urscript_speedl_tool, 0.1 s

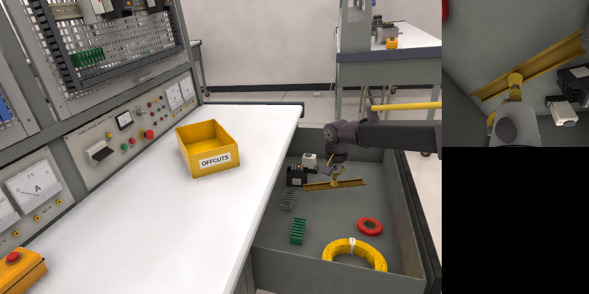R 309 589 803, 0 100 0, -94 0 35, 0. Camera 1224, -6 45 89, 99 13 0

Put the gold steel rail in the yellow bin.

speedl(in_tool([-0.007, 0.002, -0.236, 0.00, 0.00, 0.00]), a=5)
rq_move(255)
